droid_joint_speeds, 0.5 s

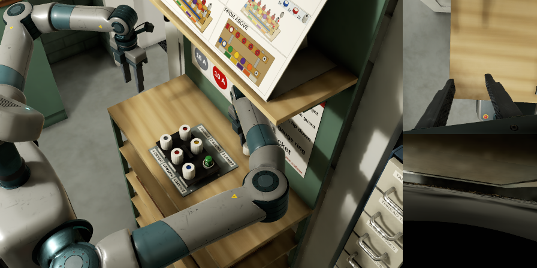R joints 94 16 -96 80 -92 82 -113, 709 -42 38, 14 -1 -99, -5 -100 0, 36. L joints 97 62 -85 115 -83 98 -117, 528 355 116, 0 0 -100, 16 -99 0, 56. Torso joints 635. Base. Camera 54 -696 1202, 37 52 -77, 81 -59 -1

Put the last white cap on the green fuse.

[0.16, 0.08, 0.16, 0.13, 0.20, 0.14, -0.85, 0.79, 0.00, 0.00, 0.00, 0.00, 0.00, 0.00, 0.00, 0.56, 0.000, 0.000, 0.000, 0.000]
